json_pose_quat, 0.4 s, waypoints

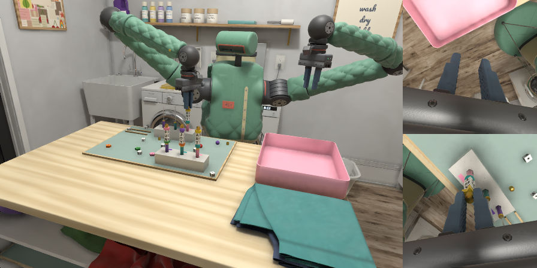R 450 -238 1029, 0 0 -100, 75 -66 0, 12. L 518 245 1151, 0 0 -100, -83 -56 0, 27. Camera 1542 -135 1322, -93 -3 -36, -5 100 3
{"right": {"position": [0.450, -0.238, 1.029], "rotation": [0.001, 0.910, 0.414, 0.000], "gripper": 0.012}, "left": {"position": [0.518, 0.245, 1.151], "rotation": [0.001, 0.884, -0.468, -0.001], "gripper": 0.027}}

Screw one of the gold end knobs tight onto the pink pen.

{"right": {"position": [0.450, -0.239, 1.028], "rotation": [0.001, 1.000, -0.016, -0.002], "gripper": 0.009}, "left": {"position": [0.519, 0.245, 1.151]}}
